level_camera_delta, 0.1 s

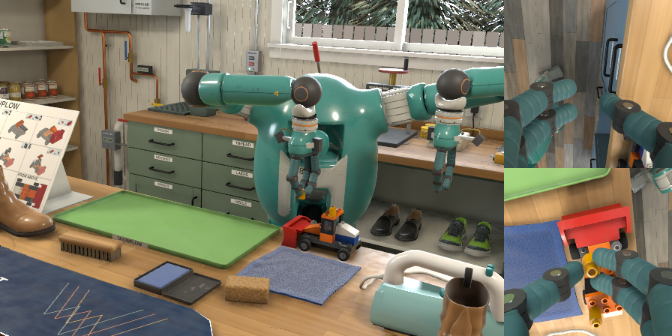R 134 397 1276, 2 100 3, 63 -4 78, 5, tips 0 -12 145, 12 12 146, -12 9 146. L 459 369 1268, 0 100 0, -50 0 -87, 18, tips 0 18 146, 12 -18 147, -12 -16 147. Base. Camera 541, 1 26 96, 100 -4 0

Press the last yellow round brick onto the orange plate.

R552493494500482499495t500507497i500494498m500495498 L500500500500500500501t500500500i500500500m500500499
